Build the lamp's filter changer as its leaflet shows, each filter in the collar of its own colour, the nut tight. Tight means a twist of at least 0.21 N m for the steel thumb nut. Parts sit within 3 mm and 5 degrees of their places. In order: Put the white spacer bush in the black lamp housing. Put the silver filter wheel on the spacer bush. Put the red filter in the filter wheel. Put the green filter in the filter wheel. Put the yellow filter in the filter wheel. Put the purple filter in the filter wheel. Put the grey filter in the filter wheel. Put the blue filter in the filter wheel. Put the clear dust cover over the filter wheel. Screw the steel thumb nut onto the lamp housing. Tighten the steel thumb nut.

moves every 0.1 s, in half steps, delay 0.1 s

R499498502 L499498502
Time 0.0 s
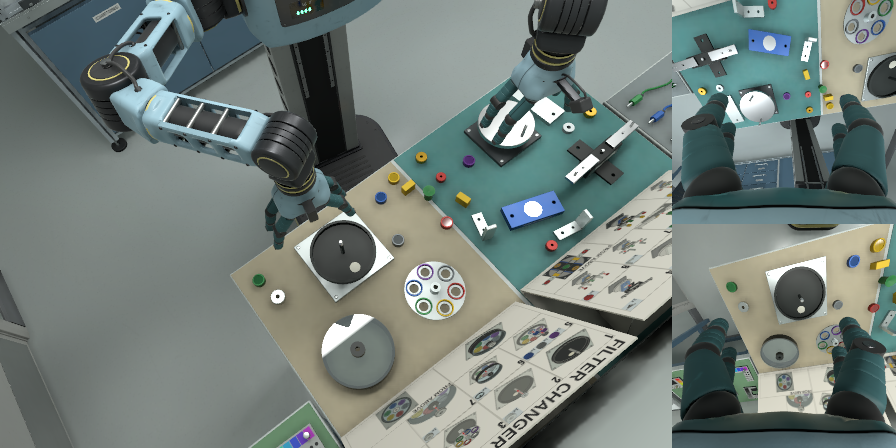C565 R470690338500600500591500541112t519434631i519566631m481566631r481434631e404646375 L561677374500600500409500459112t519566631i519434631m481434631r481566631e574633449

B501497499
B503488496
L496500503 B507476492
B511464489
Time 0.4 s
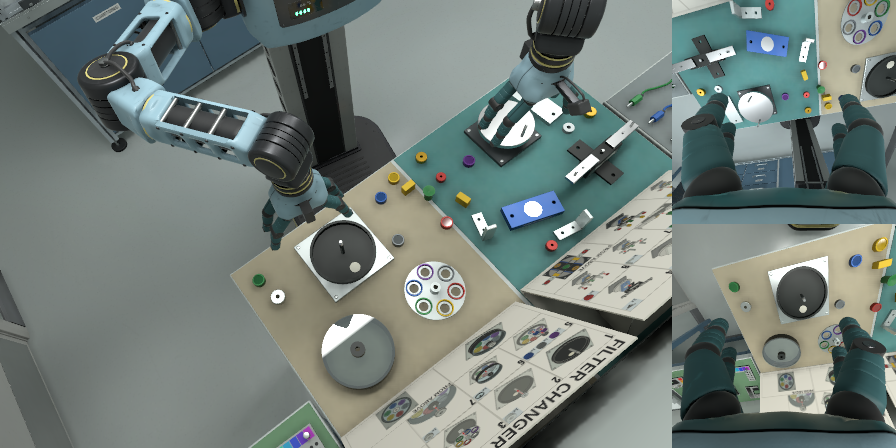C565 R467689336499600500592501540112t519434631i519566631m481566631r481434631e399646372 L558677371499600500409499460112t519566631i519434631m481434631r481566631e570633445

B514454485
B515445482
B516439480
B518436480
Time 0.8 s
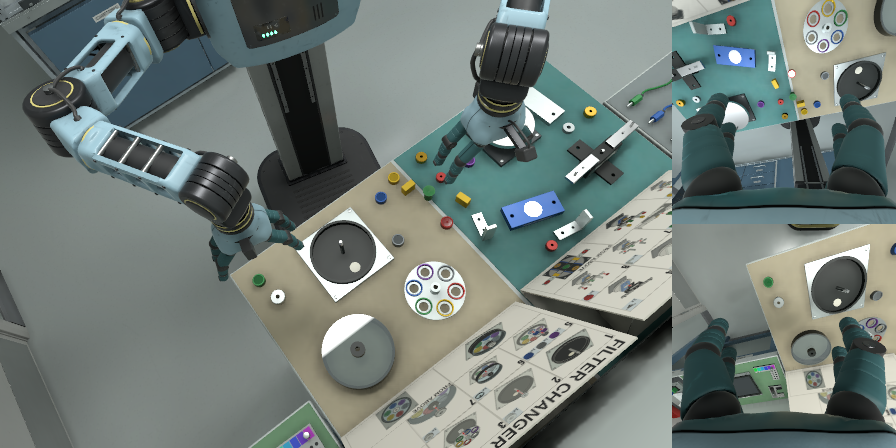C565 R445690322500600500593500536112t519434631i519566631m481566631r481434631e384646364 L538677354500600500407500463112t519566631i519434631m481434631r481566631e557633431

R499498506 B518436479
B517437479
B516441481
B515448483
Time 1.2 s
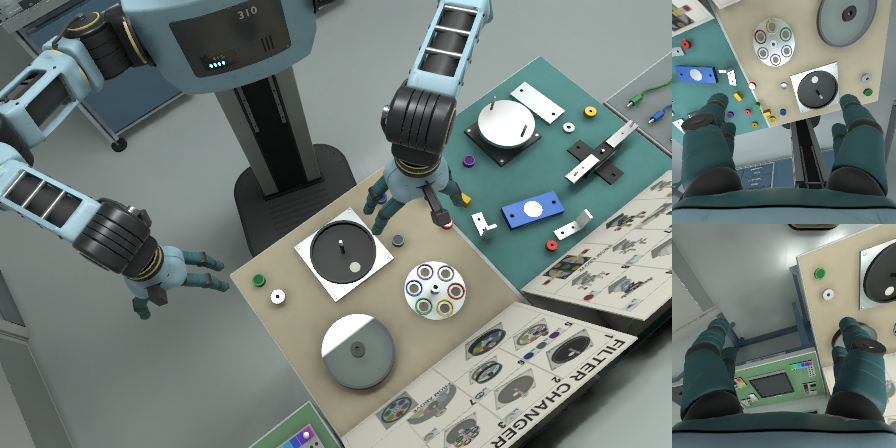C565 R411690305500600500595500530112t519434631i519566631m481566631r481434631e350646350 L506677331500600500405500470112t519566631i519434631m481434631r481566631e527633404

B512458486
B509468489
B506480494
B503491498
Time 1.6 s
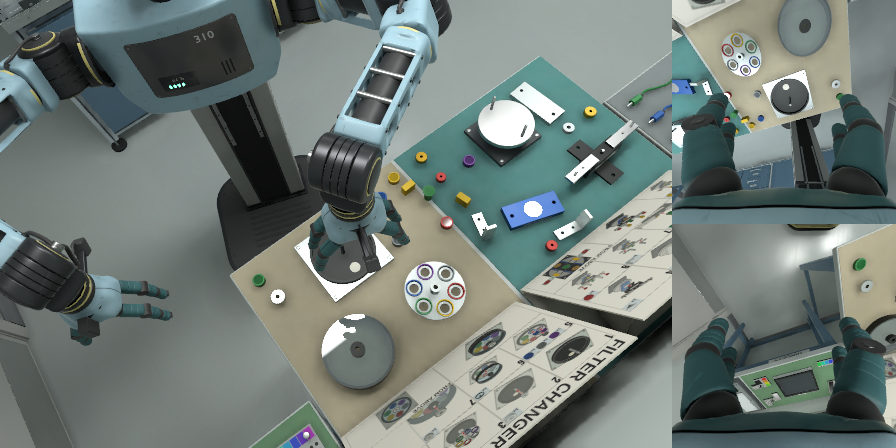C565 R394690297500600500596500527112t519434631i519566631m481566631r481434631e335646344 L489677320500600500404500473112t519566631i519434631m481434631r481566631e514633393

hold
hold
hold
hold
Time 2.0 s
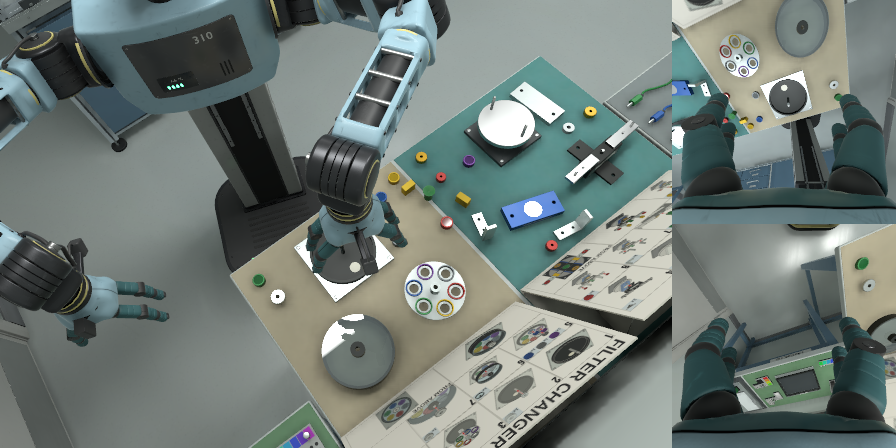C565 R395689298500600500596500527112t519434631i519566631m481566631r481434631e334646344 L490677320500600500404500472112t519566631i519434631m481434631r481566631e513633393

hold
hold
hold
hold
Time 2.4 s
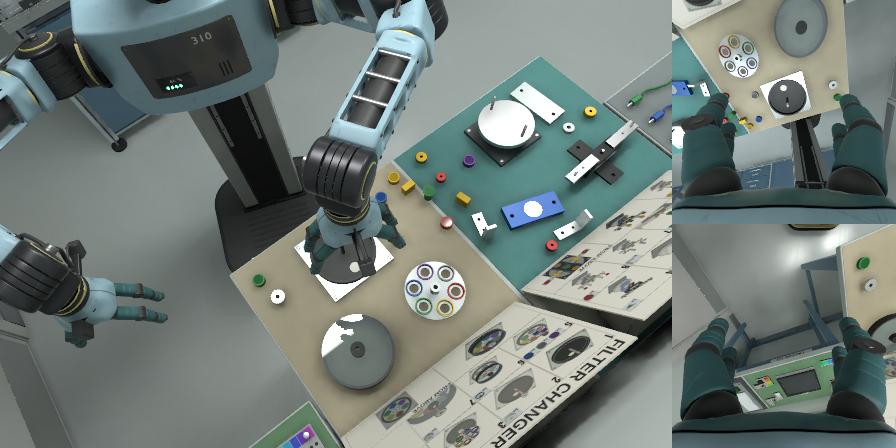C565 R394690297500600500596500527112t519434631i519566631m481566631r481434631e334646344 L489677320500600500404500473112t519566631i519434631m481434631r481566631e513633392

hold
hold
L502498505500498500500t500499500i500501500m500501500r500499500
L515498516500492500500t500488500i500512500m500512500r500488500
L530496530502480501500
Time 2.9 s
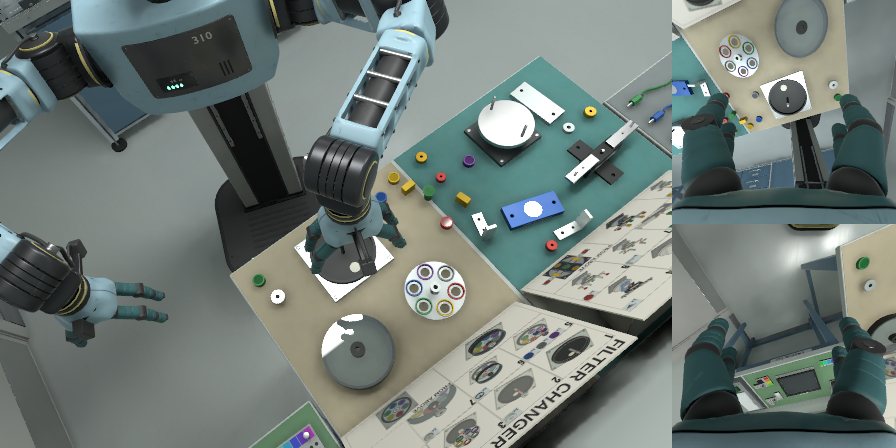C565 R394690297500600500596500527112t519434631i519566631m481566631r481434631e334646344 L490677320500600500404500472112t519566631i519434631m481434631r481566631e513633392

L550496549502460501500t500489500i500511500m500511500r500489500
L563498562505440503500t500489500i500511500m500511500r500489500
L577502570505426503500t500489500i500511500m500511500r500489500
L584506574506422505500t500489500i500511500m500511500r500489500
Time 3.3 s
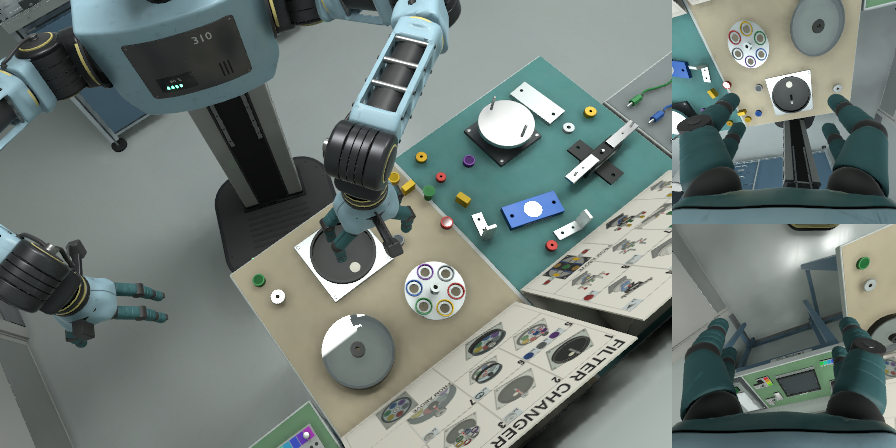C565 R394690297500600500596500527112t519434631i519566631m481566631r481434631e334646344 L498676328499600501414500450085t519550631i519449631m481449631r481551631e521634401

L588508576506422505500t500489500i500511500m500511500r500489500
L591510579506424505500t500489500i500511500m500511500r500489500e548518576
L592512580505426504500t500489500i500511500m500511500r500489500e543520576
L593514578505428504500t500488500i500511500m500511500r500489500e539524581
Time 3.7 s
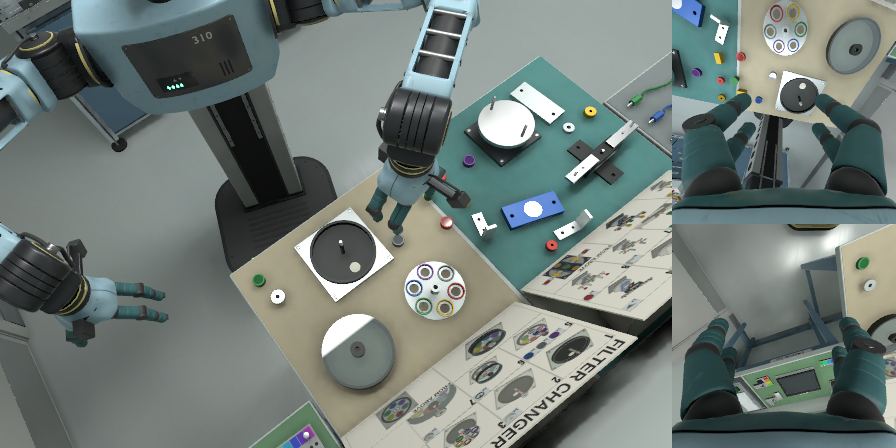C565 R394690297500600500596500527112t519434631i519566631m481566631r481434631e334646344 L513678340495600503444499417059t519536631i519461632m481461632r481539632e530637415

L596516577505430504500t500490500i500512500m500512500r500488500
L596518577504432506500t500494500i500507500m500507500r500493500
L596520577502432505500t500496499i500506499m500506499r500494499
L598522578502432505500t500496499i500505499m500505499r500495499
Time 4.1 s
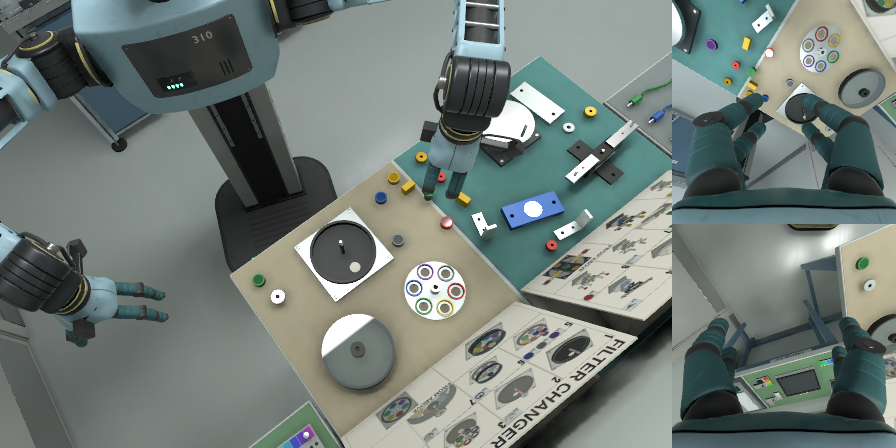C565 R394690297500600500596500527112t519434631i519566631m481566631r481434631e334646344 L527680351491600502477499403038t519526632i519472632m481472632r481528632e535641425

L599522576502432505500t500491497i500513496m500513496r500487496
L600524577500434504500t500497499i500505499m500505499r500495499
L600526577501434503500t500502501i500499501m500499501r500501501
L600530577501434503500
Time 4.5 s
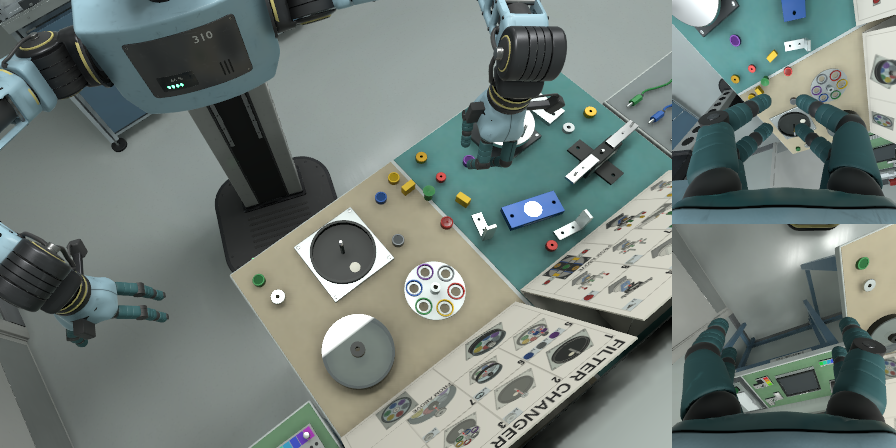C565 R395690297500600500596500527112t519434631i519566631m481566631r481434631e334646344 L546685365487599496521499402023t519519629i519481629m481481629r481519629e539652441

L600532577500434504500i500496501m500496501
L600536577498434504500
L600538579498432504500t500501500
L600542579499432502500
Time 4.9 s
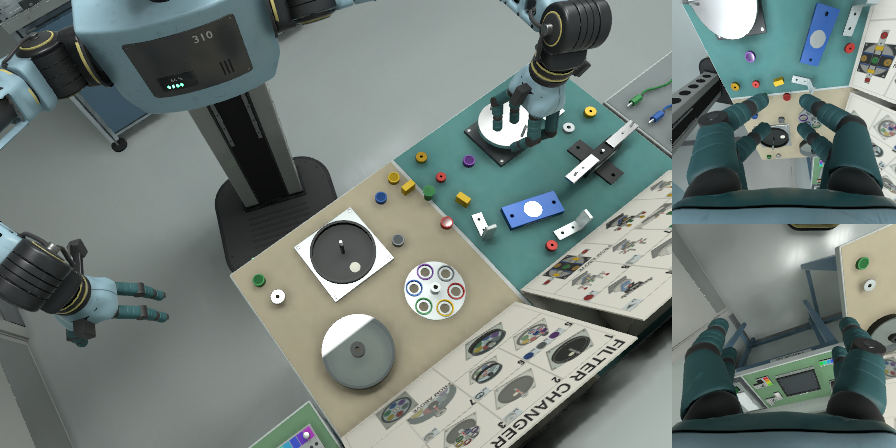C565 R395690297500600500596500527112t519434631i519566631m481566631r481434631e334646344 L561690375486599491552500415031t519523631i519476631m481476631r481524631e539658447

L598546578497432501500
L599550576497432501500
L597554576496432500500e493530523
L595560575496432500500e494528517
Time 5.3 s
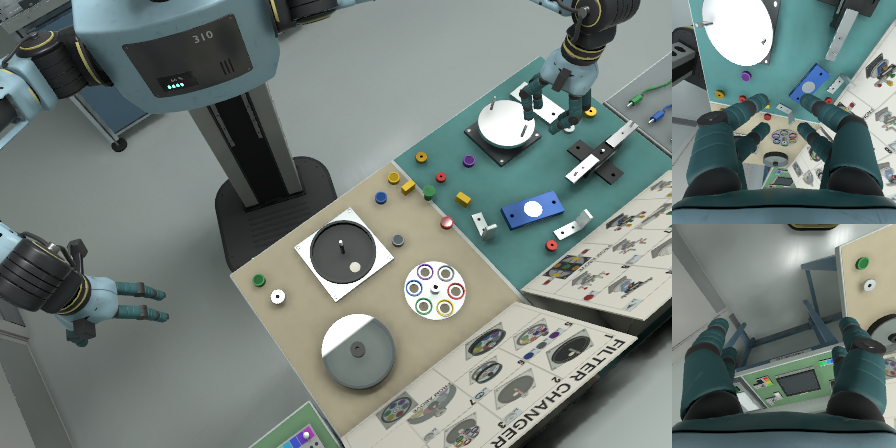C565 R395690297500600500596500527112t519434631i519566631m481566631r481434631e334646344 L578697388488598484581500441032t519524631i519476631m481476631r481524631e538664454

L591568573496432500500e496526513
L587576569496432500500e495520511
L580588565496432498500
L571596559496434498500
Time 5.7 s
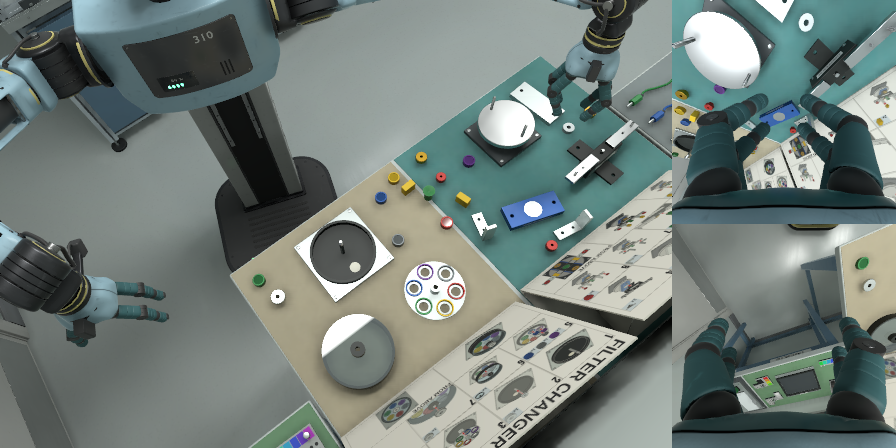C565 R395690297500600500596500527112t519434631i519566631m481566631r481434631e334646344 L596710401494597478598501481032t519524631i519476631m481476631r481524631e537669457

L557598548497442496500
L541592535497450496500e500498504
L524576523497464496500e501494503
L512554512497474496500e501492503
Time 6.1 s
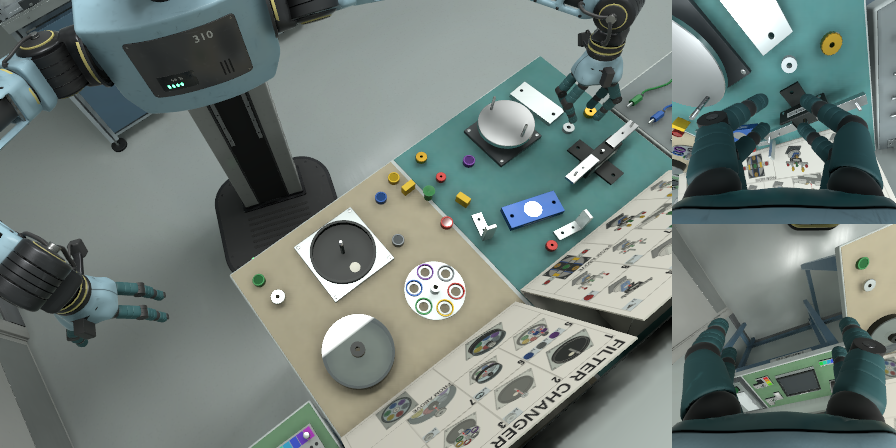C565 R395690297500600500596500527112t519434631i519566631m481566631r481434631e334646344 L605725407501597475599501511032t519524631i519476631m481476631r481524631e537670458

L504530506
hold
hold
hold
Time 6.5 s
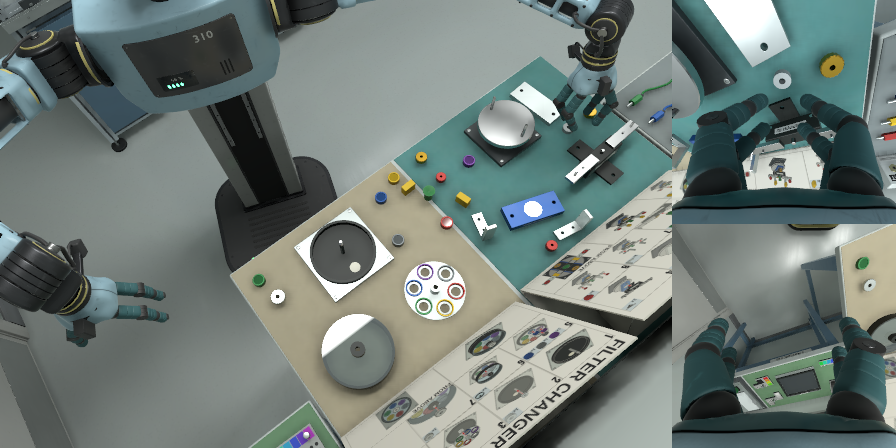C565 R395690297500600500596500527112t519434631i519566631m481566631r481434631e334646344 L607732409505597475597501522032t519524631i519476631m481476631r481524631e537669458

hold
hold
hold
L495496502
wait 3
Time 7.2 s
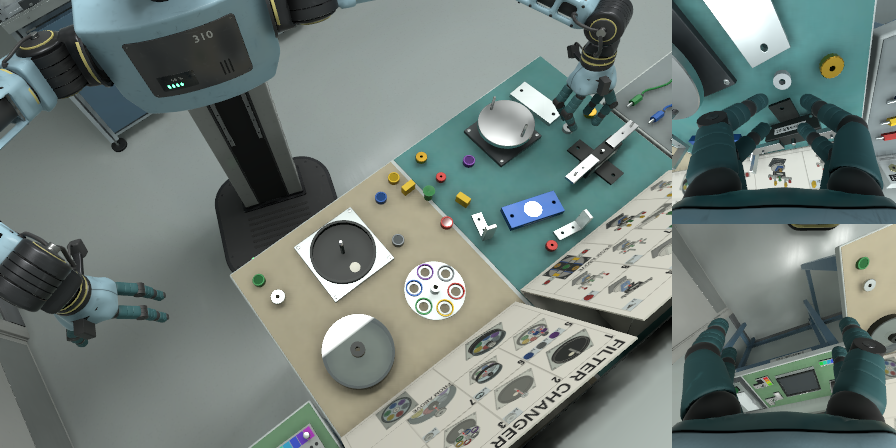C565 R395690297500600500596500527112t519434631i519566631m481566631r481434631e334646344 L607732409506597475598500522032t519524631i519476631m481476631r481524631e537669459

L496520498
L495540496
L495554496
L496550498
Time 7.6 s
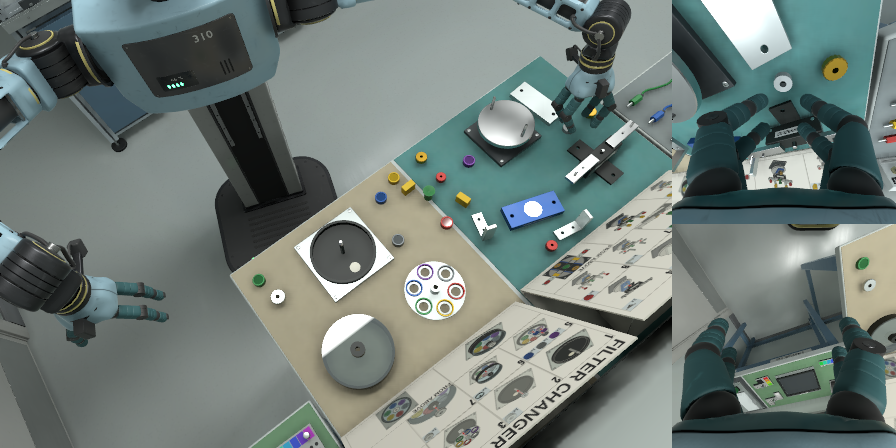C565 R395690297500600500596500527112t519434631i519566631m481566631r481434631e334646344 L607737408505597475598500522032t519524631i519476631m481476631r481524631e537669457

L496536500
L497520501
L497508501
hold
